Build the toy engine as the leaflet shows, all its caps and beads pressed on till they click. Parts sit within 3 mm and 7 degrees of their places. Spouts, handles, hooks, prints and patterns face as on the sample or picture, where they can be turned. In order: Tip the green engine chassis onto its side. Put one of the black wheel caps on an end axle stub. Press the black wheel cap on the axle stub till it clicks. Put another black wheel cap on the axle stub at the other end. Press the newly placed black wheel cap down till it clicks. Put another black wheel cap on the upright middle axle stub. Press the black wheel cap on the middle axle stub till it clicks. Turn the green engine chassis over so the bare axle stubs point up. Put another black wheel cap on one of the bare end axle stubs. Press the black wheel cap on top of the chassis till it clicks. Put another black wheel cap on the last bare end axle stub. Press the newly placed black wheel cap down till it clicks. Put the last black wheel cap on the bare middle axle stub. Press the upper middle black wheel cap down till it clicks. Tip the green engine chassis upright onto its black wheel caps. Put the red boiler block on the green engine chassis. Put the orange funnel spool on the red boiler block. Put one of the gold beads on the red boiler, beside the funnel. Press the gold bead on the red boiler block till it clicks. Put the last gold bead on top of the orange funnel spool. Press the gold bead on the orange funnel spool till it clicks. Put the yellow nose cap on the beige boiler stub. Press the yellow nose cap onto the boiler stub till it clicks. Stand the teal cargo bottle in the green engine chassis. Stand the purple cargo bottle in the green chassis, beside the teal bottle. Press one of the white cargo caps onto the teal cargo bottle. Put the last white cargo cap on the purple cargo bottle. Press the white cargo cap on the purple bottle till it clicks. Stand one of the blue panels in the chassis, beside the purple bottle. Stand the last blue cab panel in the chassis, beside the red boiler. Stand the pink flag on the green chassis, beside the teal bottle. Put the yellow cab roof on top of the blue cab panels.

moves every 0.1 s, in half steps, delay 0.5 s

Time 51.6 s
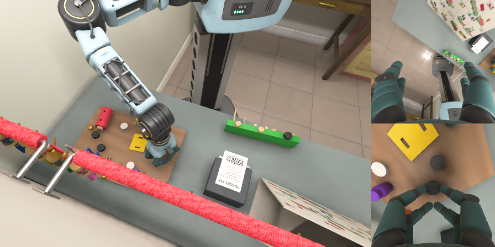C559 R489658315501600498578500563023t519481631i519520631m481509628r481491628e440574368 L630550322500600500403500476112t519566631i519434631m481434631r481566631e630524393

R622462548502534499500
R627462538502534499500
R629462526499532498500
R631464517499532498500e608488429
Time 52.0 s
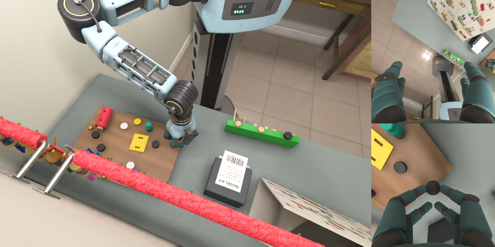C559 R505652327501600498588500548023t519481631i519520631m481510628r481491628e442574365 L631550322500600500403500476112t519566631i519434631m481434631r481566631e630524393

R631470510499534498500e614488435
R628480509499536498500
R602500507499526498500
R569520507
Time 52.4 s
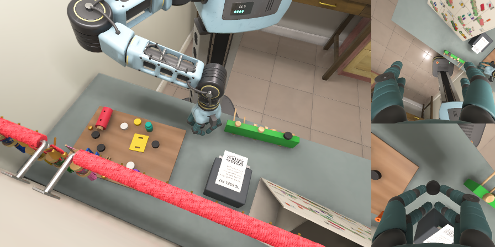C559 R524646334500600498595500531023t519481631i519520631m481510628r481491628e454572354 L631550321500600500403500476112t519566631i519434631m481434631r481566631e630524393

R538524504
hold
hold
hold
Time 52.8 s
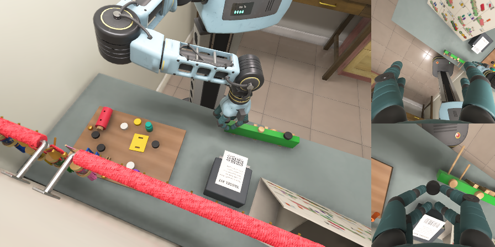C559 R544642336500600498599501513023t519481631i519520631m481510628r481491628e472571344 L631550321500600500403500476112t519566631i519434631m481434631r481566631e630524393

hold
hold
hold
hold
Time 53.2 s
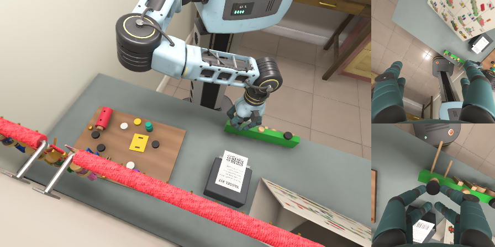C559 R551645336500600498600500509023t519481631i519520631m481510628r481491628e477572343 L631550322500600500403500476112t519566631i519434631m481434631r481566631e630524393

R496500501
hold
hold
hold
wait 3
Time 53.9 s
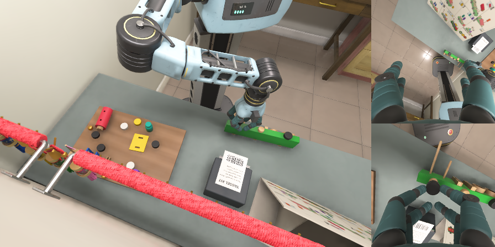C559 R551645336500600498600500509023t519481631i519520631m481510628r481491628e476573343 L631550322500600500403500476112t519566631i519434631m481434631r481566631e630524393

hold
R501510502502502499500t500508497i500486495m500495498r500504498
R503520501t500512496i500480492m500489496r500510496
R503524501503500501500
R501522502t500513496i500479492r500508497
R501520502
R499518503m500493496
R499516503
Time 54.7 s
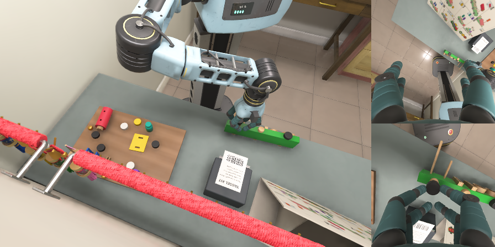C559 R551646336500600498600500508022t519481630i519519631m481508628r481492628e476573343 L631550322500600500403500476112t519566631i519434631m481434631r481566631e630524393

R499514503
R501510502
hold
hold
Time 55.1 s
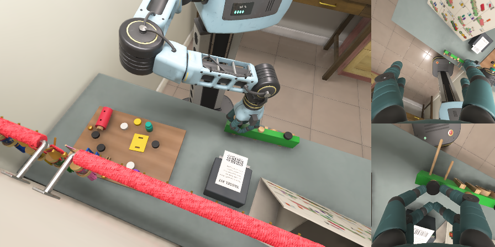C559 R551650336500600499600500508021t519481631i519519631m481506627r481494627e477575342 L631550321500600500403500476112t519566631i519434631m481434631r481566631e630524393

hold
R499500503
R499496503t500510497i500485494m500495497r500506497
R499494503t500503499i500495498m500498499r500502499
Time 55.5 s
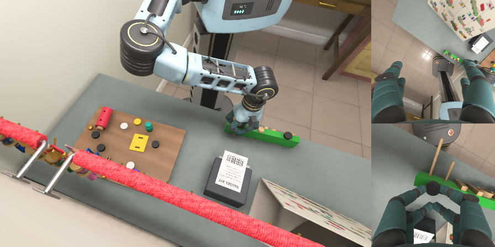C559 R551651336500600499600500508021t519481631i519519631m481506627r481494627e478576342 L631550322500600500403500476112t519566631i519434631m481434631r481566631e630524393

Rt500499500i500501500m500501500r500499500
R499496503t500497500i500503500m500503500r500497500
R499494503t500495500i500505500m500505500r500495500
R499486503t500494500i500506500m500512502r500488502
R499478503t500497500i500504500m500513503r500487503
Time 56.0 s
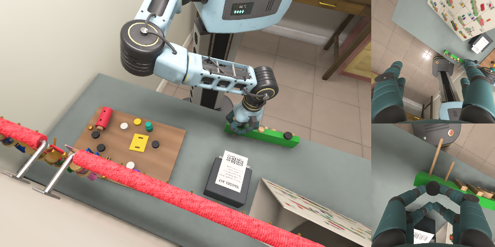C559 R551651336500600500600500509021t519481631i519519630m481506627r481494627e477575342 L631550322500600500403500476112t519566631i519434631m481434631r481566631e630524393

R500474500t500500501i500500501m500511503r500488503
R500474500t500506500i500495500m500498502r500502502
Rt500512500i500489500m500491501r500509501
Rt500513500i500488500
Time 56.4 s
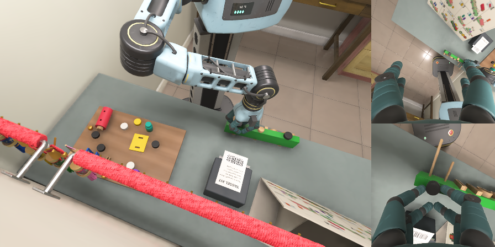C559 R551650336500600499600500508029t519477631i519523631m481510627r481491627e477575342 L631550322500600500403500476112t519566631i519434631m481434631r481566631e630524393

R499498503t500508500i500489500m500496500r500504500
R499502503t500505500i500495500m500497500r500503500
Rt500501500i500499500m500499500r500501500
R499504503t500504498i500496498m500494498r500506498
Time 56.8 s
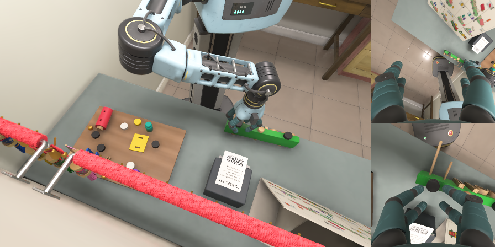C559 R551647336500600499600500508029t519478631i519523631m481519631r481481631e477574343 L631550322500600500403500476112t519566631i519434631m481434631r481566631e630524393

Rt500501500i500499500m500501500r500499500
R501504502t500503499i500495499m500496499r500504499
R501508502t500505498i500492497m500493497r500507497e504498499
R501514502t500507497i500490496m500490496r500510496
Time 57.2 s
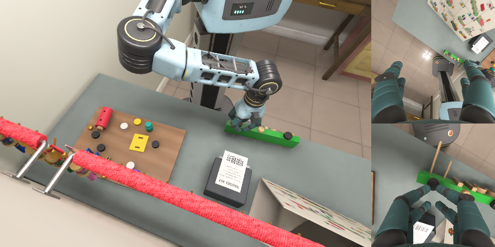C559 R551646336500600499600500508007t519489631i519512631m481512631r481489631e477574343 L631550322500600500403500476112t519566631i519434631m481434631r481566631e630524393

R499518503t500498501i500502501m500502501r500497501
R499520503r500496502
R499524503t500496502
R498528501t500495502i500504502m500502501
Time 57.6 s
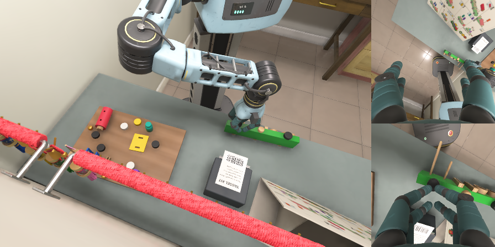C559 R551647336500600499600500508002t519491630i519509630m481509630r481491630e477574343 L631550322500600500403500476112t519566631i519434631m481434631r481566631e630524393

R499528503t500494503i500505503
hold
Rt500497502i500502502m500497499r500504499
Rt500501500i500497499m500492496r500509496
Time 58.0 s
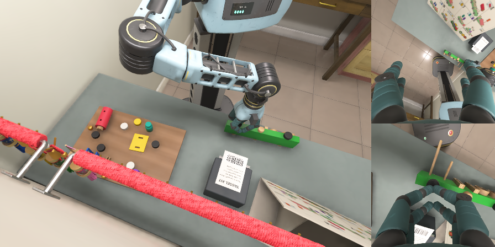C559 R551649336500600499600500508000t519494629i519507629m481508630r481491630e477574342 L631550322500600500403500476112t519566631i519434631m481434631r481566631e630524393

Ri500496499r500509496
hold
R496524501t500503500i500493498m500492497r500509496
R496516501t500505499i500491497m500489495r500511495
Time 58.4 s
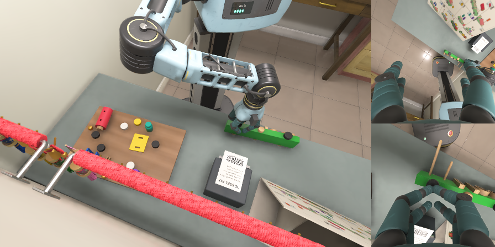C559 R551649336500600500600500509000t518493629i519506629m481510631r481490631e478574342 L631550322500600500403500476112t519566631i519434631m481434631r481566631e630524392

R496506501t500506499i500490496r500512494
R497496503t500505499
R496486501i500491497r500510495
R483476500t500498500i500498499m500496498r500503498
R464468495497498499500t500488502i500510502m500509501r500490501
R429476489497488499500t500482502i500519502m500518502r500481502
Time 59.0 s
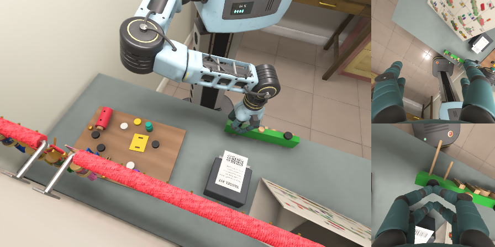C559 R551649336500600500600500509000t518494628i519506628m481506629r481495629e477575342 L631550322500600500403500476112t519566631i519434631m481434631r481566631e630524392

R398486482500480500500t500484502i500519503m500519502r500482502e410486538
R376498476500474500500i500513501r500487501e395492550
R366502476500472500500e392496564
R363504475500472500500e395498572
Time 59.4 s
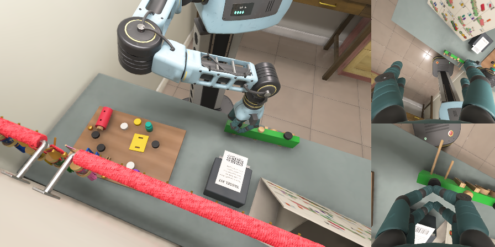C559 R549646336500600499600500509000t518491629i519507629m481507629r481493629e475573343 L631550321500600500403500476112t519566631i519434631m481434631r481566631e630524393

R361504475498472501500m500501500e404500577
R361504475499474503500
R361504475499474503500
R361506475501474502500
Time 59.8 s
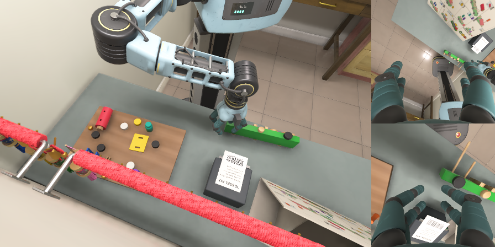C559 R532645332501600499598499521033t518475631i519524631m481525631r481476631e459572350 L631550321500600500403500476112t519566631i519434631m481434631r481566631e630523393

R363506475501472502500
R363512475499472503500
R371520478499472503500
R398534482498480501500
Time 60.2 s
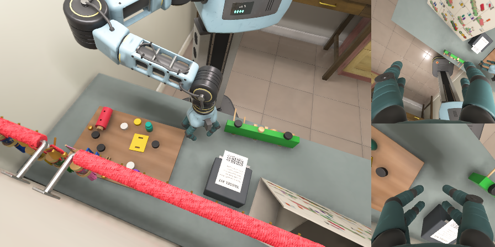C559 R510646328501600499594499535034t518475631i519525631m481526631r481475631e444572363 L631550322500600500403500476112t519566631i519434631m481434631r481566631e630523393

R431542489
R464536495
R485520500499498503500
hold
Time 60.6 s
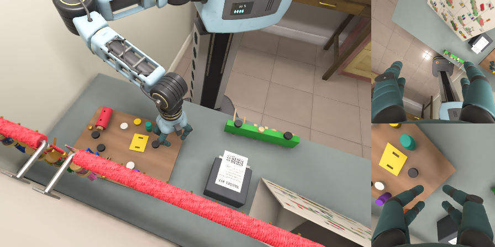C559 R488647324502600499587499549034t518475631i519525631m481526631r481475631e435573376 L630550322500600500403500476112t519566631i519434631m481434631r481566631e630523393

hold
R501500502
hold
hold
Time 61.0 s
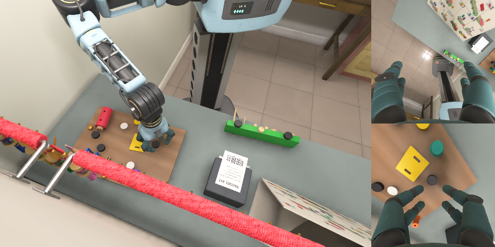C559 R480653322502600499585499553034t518475631i519525631m481526631r481475631e433574379 L630550321500600500403500476112t519566631i519434631m481434631r481566631e630523393

R501498502
hold
hold
hold
hold
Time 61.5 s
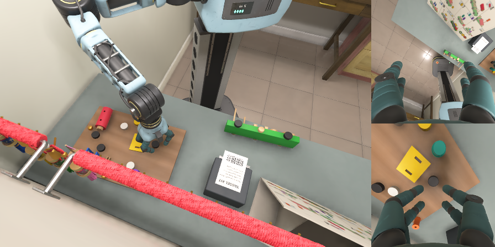C559 R479653322501600499585500553034t518475631i519525631m481526631r481475631e433574379 L630550321500600500403500476112t519566631i519434631m481434631r481566631e630523393

R503498503
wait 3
R503514501
R504530500500498500500
R504544500
R503550501
R501546502
R501536504t500506500i500495500m500494500r500506500
R501524504t500502500i500498500m500497500r500502500
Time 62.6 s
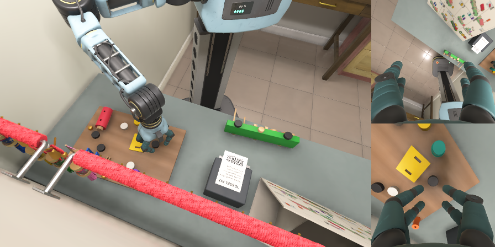C559 R480654322501600499585500553034t518475631i519525631m481526631r481475631e434574378 L630550322500600500403500476112t519566631i519434631m481434631r481566631e630523393

Rt500505499i500493499m500492498r500508498
Rt500505500i500496500m500495500r500505500
Ri500496500m500495500r500505500
R501500502t500499501i500501501m500497501r500503501
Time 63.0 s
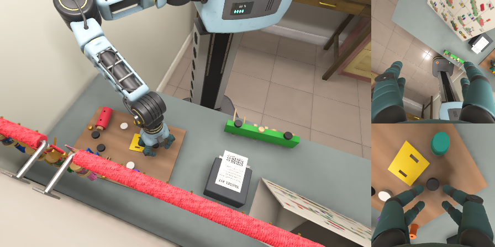C559 R480662322501600499584500554034t518475631i519525631m481526631r481475631e435576376 L630550321500600500403500476112t519566631i519434631m481434631r481566631e630523393

Rt500501500i500499500m500499500r500501500
Rt500505498i500493498m500495498r500505498
Rt500509497i500487496m500490496r500510496
Rt500511496i500484494m500487495r500513495
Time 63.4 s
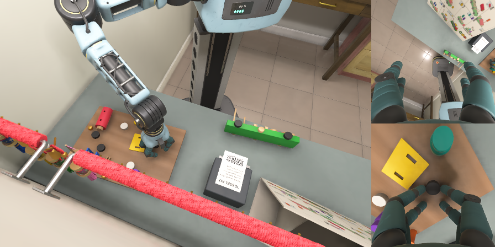C559 R480664322501600499584500554025t518479631i519521631m481519631r481481631e435576376 L630550322500600500403500476112t519566631i519434631m481434631r481566631e630523393

Rm500490496r500510496
Rt500510497i500484495
hold
R503496501t500509497i500485495m500498499r500502499
R507480502t500508498i500487496m500499500r500501500
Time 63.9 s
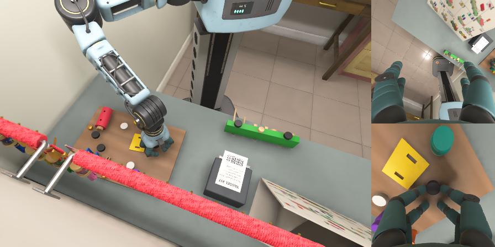C559 R480664322501600499584500554023t518481631i519520631m481512629r481488629e435576375 L631550322500600500403500476112t519566631i519434631m481434631r481566631e630523393

R519458503500502500500t500507498i500488496m500500501r500500501
R552440507500512500500i500489497m500501501r500499501
R587430513500524500500t500506498e517484467
R620426515500534500500i500490497m500501500r500499500e532480444
R635426515500538500500t500506499
